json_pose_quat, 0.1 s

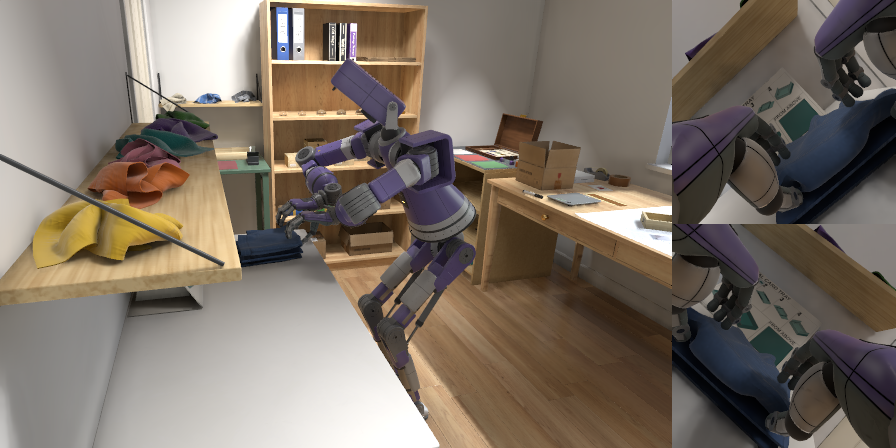R 467 -76 861, 61 3 -79, 77 22 60, 38, tips 15 20 124, 21 74 125, 4 73 125, -12 72 122. L 468 53 862, 61 4 -79, -79 12 -60, 39, tips 15 -20 124, 21 -74 125, 4 -74 126, -12 -74 122. Base. Camera 846 1540 1460, -31 -89 -33, -94 33 2
{"right": {"position": [0.467, -0.076, 0.861], "rotation": [0.242, 0.587, 0.743, 0.214], "gripper": 0.038, "thumb": [0.015, 0.020, 0.124], "index": [0.021, 0.074, 0.125], "middle": [0.004, 0.073, 0.125], "ring": [-0.012, 0.072, 0.122]}, "left": {"position": [0.468, 0.053, 0.862], "rotation": [0.253, -0.633, 0.703, -0.201], "gripper": 0.039, "thumb": [0.015, -0.020, 0.124], "index": [0.021, -0.074, 0.125], "middle": [0.004, -0.074, 0.126], "ring": [-0.012, -0.074, 0.122]}, "base": [0.000, 0.000, 0.000]}

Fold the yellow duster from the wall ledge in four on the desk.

{"right": {"position": [0.467, -0.076, 0.863], "gripper": 0.041, "thumb": [0.015, 0.019, 0.124], "index": [0.021, 0.075, 0.125], "middle": [0.004, 0.075, 0.125], "ring": [-0.013, 0.075, 0.122]}, "left": {"position": [0.468, 0.052, 0.864], "rotation": [0.253, -0.633, 0.703, -0.202], "gripper": 0.042, "thumb": [0.015, -0.018, 0.124], "index": [0.021, -0.075, 0.125], "middle": [0.004, -0.075, 0.126], "ring": [-0.013, -0.075, 0.121]}}
